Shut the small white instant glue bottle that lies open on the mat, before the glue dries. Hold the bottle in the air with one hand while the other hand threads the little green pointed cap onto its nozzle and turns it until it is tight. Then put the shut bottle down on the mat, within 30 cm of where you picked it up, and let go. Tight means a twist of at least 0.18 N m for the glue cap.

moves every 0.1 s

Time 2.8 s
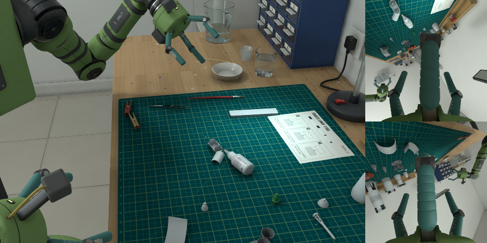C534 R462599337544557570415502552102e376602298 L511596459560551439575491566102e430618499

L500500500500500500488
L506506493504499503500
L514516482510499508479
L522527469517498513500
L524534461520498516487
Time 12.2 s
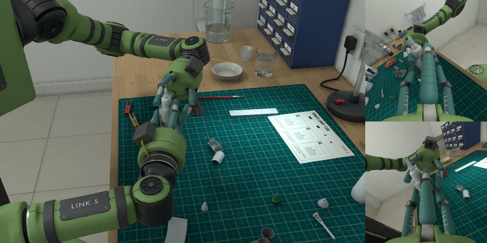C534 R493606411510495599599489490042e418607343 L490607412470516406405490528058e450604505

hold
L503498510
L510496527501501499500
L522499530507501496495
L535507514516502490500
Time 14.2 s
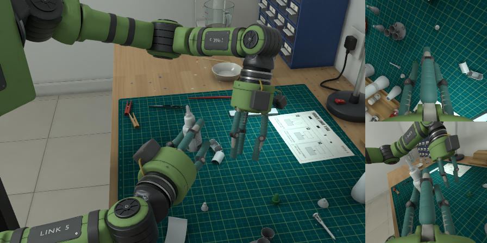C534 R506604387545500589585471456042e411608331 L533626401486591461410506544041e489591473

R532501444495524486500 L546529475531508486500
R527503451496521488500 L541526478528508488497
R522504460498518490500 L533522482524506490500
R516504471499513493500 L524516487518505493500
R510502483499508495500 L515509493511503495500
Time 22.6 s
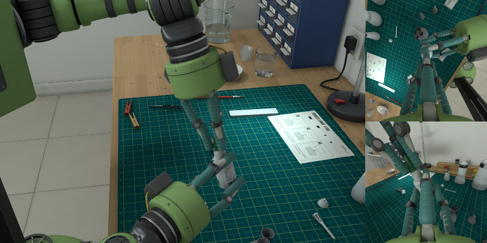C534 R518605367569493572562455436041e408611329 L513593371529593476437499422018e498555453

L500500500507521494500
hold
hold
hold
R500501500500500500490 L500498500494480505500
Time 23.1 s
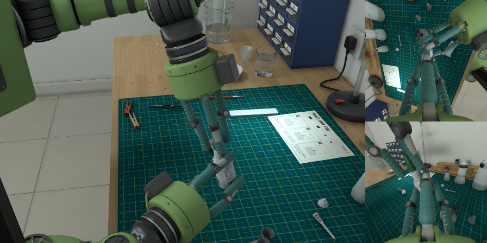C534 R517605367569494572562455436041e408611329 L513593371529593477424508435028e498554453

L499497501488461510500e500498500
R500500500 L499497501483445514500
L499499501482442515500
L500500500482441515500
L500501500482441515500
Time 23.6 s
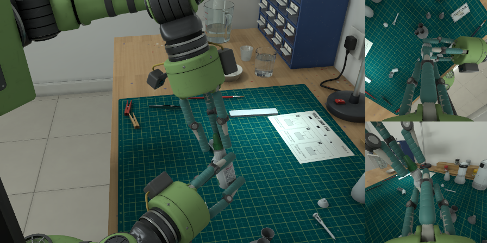C534 R517605367569494572562455436040e408611329 L512592371529593477476483404028e498555453

L500500500482441515500
L500500500481441514500
L500500500481441514500e500500500
L500500500482441515500
L500499500482441515500
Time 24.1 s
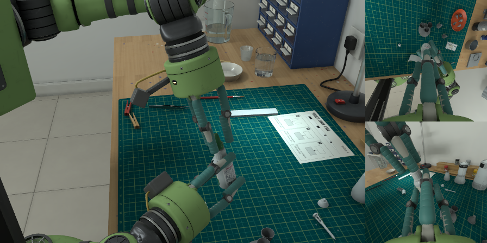C534 R518605367569494572562455436040e408611329 L513592371529593477569463437028e498556453

L500500500483444514472
L500500500488460510500
hold
hold
L500500500500503499500
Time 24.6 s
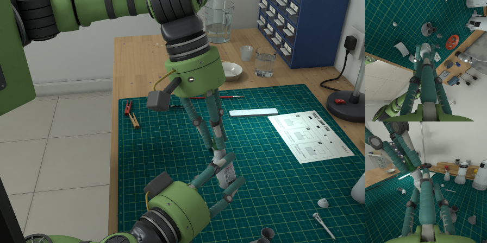C534 R517605367569494572562455436040e408611329 L513592371528593477594468487015e499557452

L500500500506520495500
L500500500512539490500
L500500500517553487500
L500500500518558486500
L500500501518558485500
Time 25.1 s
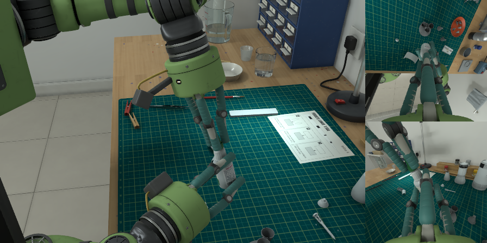C534 R517605367569493572562455436040e408611329 L513592371528593477568463437015e498556452

L500500501518559485500
L500500501519559485500e499493502
L500500500519559485500
L500500500519559485500
L499500500519559485500
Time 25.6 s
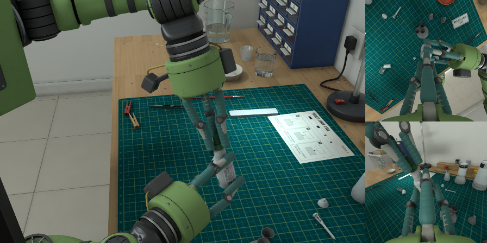C534 R517605367569493572562455436040e408611329 L513592371528593476485480403015e498554453

L500500501519559485500
L500500501518555486500
L500500501512539490500
L500500500507520494500
L500500500502506498500
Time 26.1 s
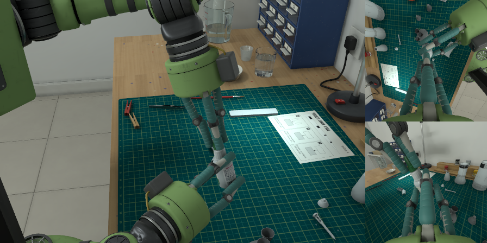C534 R517605367569493572562455436040e408611329 L513592371528593476424506435015e498554453

hold
hold
L500500501500500500513
hold
hold
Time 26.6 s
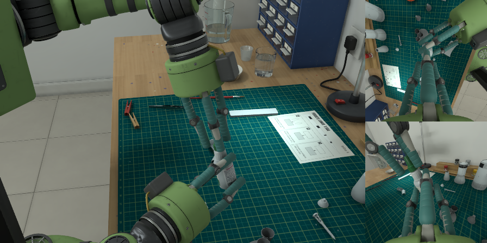C534 R518605367569494572562455436040e408611329 L513592372529593476424507436027e498554453

hold
L500500499499496501500
L500500499494478505500
L500500500488458510500
L500500500483443514500
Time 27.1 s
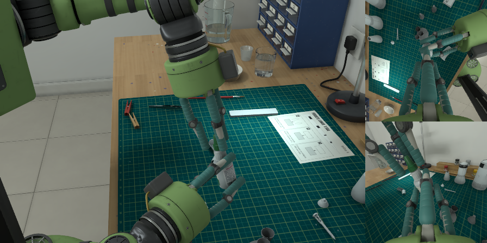C534 R518605367569494572562455436040e408611329 L513592371529593477446496416028e498554453

L500500500480438516500e500501500
L500500500480436516500
L500500500480436516500
L500500501480436516500
L500500500480436516500
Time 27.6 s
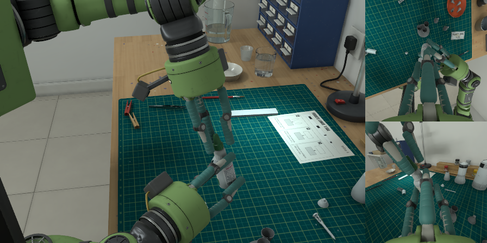C534 R517605367569494572562455436040e408611329 L513592371529593477539466415028e498555453

L500500500480436516500
L500500500481440515500
L500500500487457511500
hold
hold
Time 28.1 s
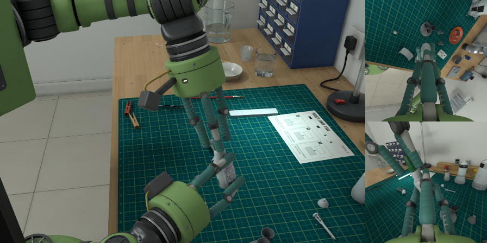C534 R518605367569494572562455436040e408611329 L513592371528593477587465465028e499557452

L500500500500499500472
hold
hold
hold
L500500500501504499500
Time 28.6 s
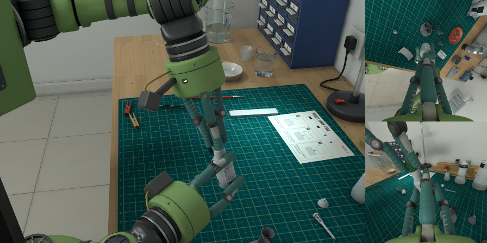C534 R517605367569494572562455436040e408611329 L513592371529593477587465466015e499557452

L500500500506522495500e499494503
L500500500513542490500
L499500501518557486500
L499500501520562484500
L500500501520563484500
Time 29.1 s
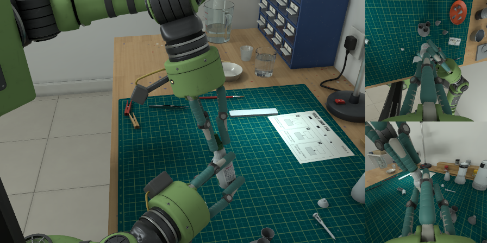C534 R517605367569494572562455436040e408611329 L513592371529593476539466414015e498555453

L500500501520564484500
L500500501520564484500
L500500501520564484500
L500500500521564483500
L500500500520561484500
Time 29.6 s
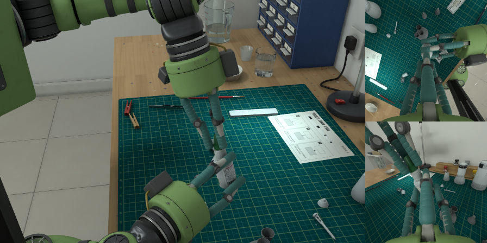C534 R518605367570493571561455435040e408611329 L513592371529593476446495416016e498555453

L499500500514544489500
L499500500508524494500
hold
hold
hold
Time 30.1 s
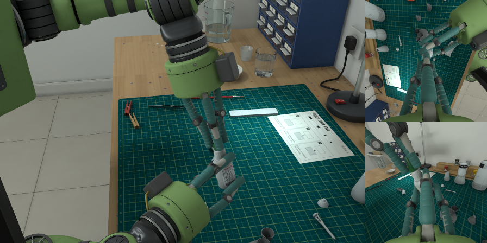C534 R517605367569493572562455436040e408611329 L513592371529593477424508436015e498554453

L499499501504514497500
L500499501509529493500e499495502
L499499501513540490500
L500500500513541490500
L500500500509529493500
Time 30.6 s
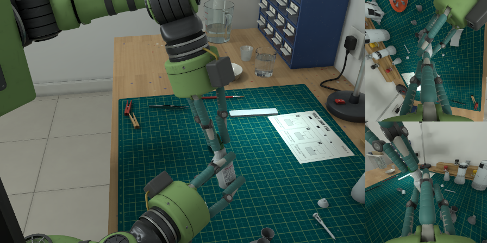C534 R518605367570493571562455435040e408611329 L513592371529593477406523475016e498553453

L500500500505516496500
hold
hold
L499499500
R500500500500499500513
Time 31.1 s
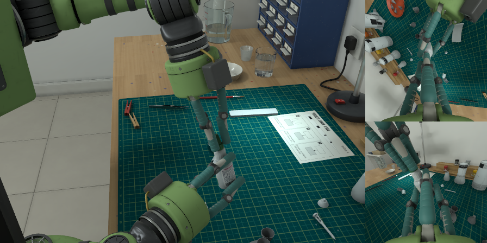C534 R517605367570493572562455436041e408611329 L513592371529593477405526484015e498553453

hold
hold
hold
R498500498
R488500488
R476500475 L500503500500498501500
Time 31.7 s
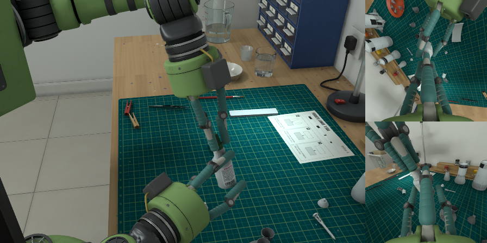C534 R517605366569493572562455436053e407611328 L513592371529593477405526484015e498553453

R469500467500500500503 L501516501502492506500
R468500466e470509479 L503532501504484513500
R473500472e475507484 L505546502506477518500
R480501478e480505488 L507553502507472520500
R488500487e489502493 L506556503509471519500
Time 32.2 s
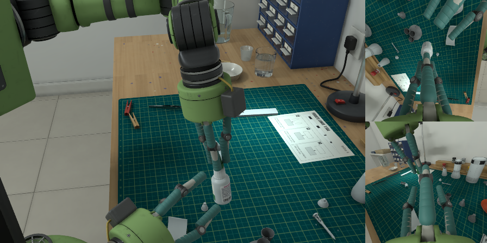C534 R505605354569494572562455436056e395615319 L514603372518597486407512467015e499558448

L505556502509473517500
L503553502507481512500
L502548501504489506500
L501538501502495502500
L500527500
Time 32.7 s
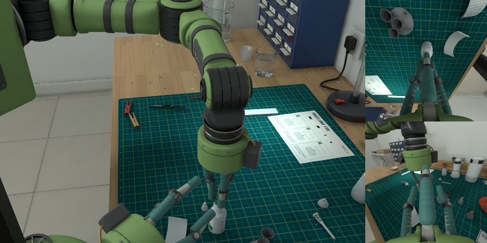C534 R503605352569493572562455436056e394615319 L516628373500600500421500439015e499567440

L500514500
L500506500
hold
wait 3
R501501500
R502501500
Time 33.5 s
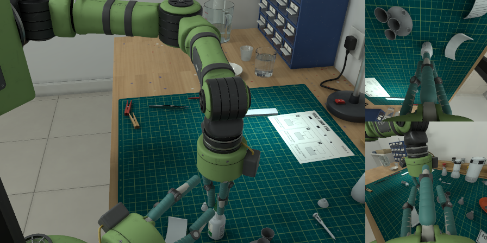C534 R503605352569493572562455436056e394615319 L515631372500600500421500439015e499568440

hold
hold
hold
L501501500
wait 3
L500500500
hold
hold
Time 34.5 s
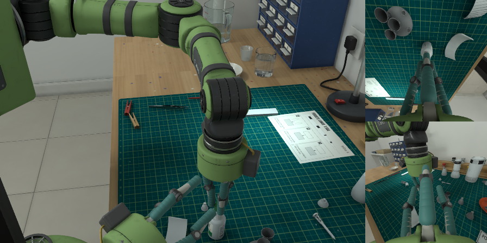C534 R503605352569493572562455436056e394615319 L515631372500600500421500439015e499568440

hold
L501500500500500500517
hold
hold
hold
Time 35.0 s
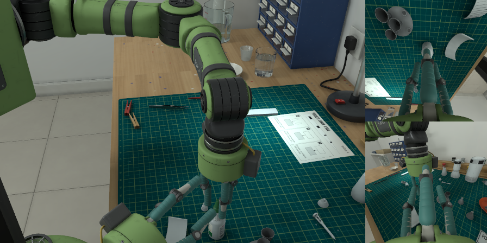C534 R503605352569493572562455436056e394615319 L516631372500600500421500439032e499568440

L499500500500500500508
L499491500
L499477501499500500510
L493464506497500497500
L484459514494500493507
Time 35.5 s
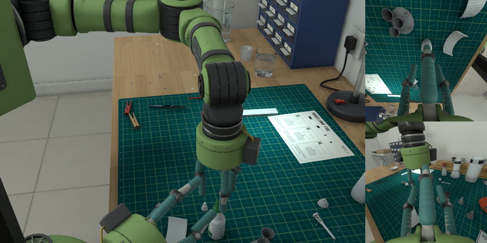C534 R503605352569493572562455436056e394615319 L514623373502600498421500439053e499566442

L475461520492500490500
L472466523491500488504
L474474521492500489500
L478480517493500491500
L485487511495500495500
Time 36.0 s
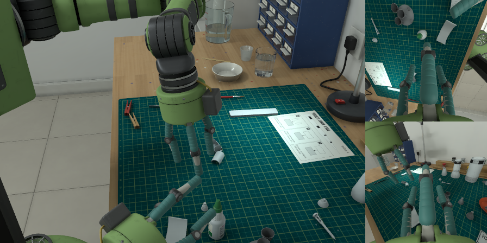C534 R503605352569493572562455436056e394615319 L504610382518597486421506439060e498561458

L492493506
hold
L500501500501500500500
hold
hold
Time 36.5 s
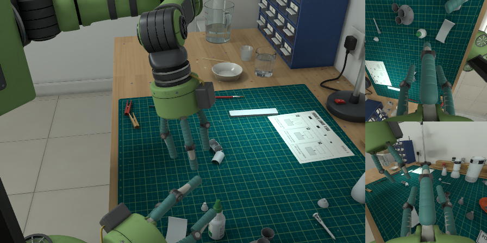C534 R503605352569493572562455436056e394615319 L503609383519597485421506438060e498560461

hold
hold
L500500500
hold
hold
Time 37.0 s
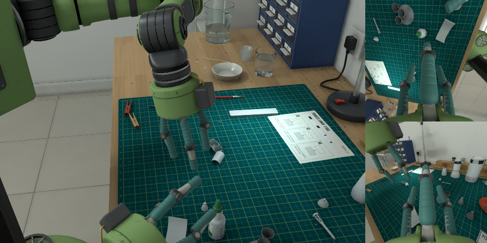C534 R503605352569493572562455436056e394615319 L503609383519597485421506438060e498560461

hold
hold
hold
hold
hold
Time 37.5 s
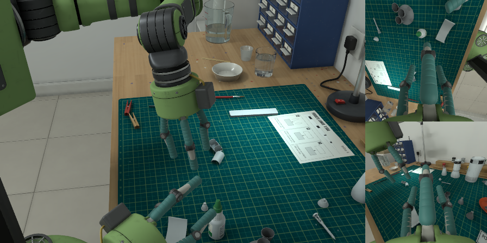C534 R503605352569493572562455436056e394615319 L503609383519597485421506438060e498560461

done
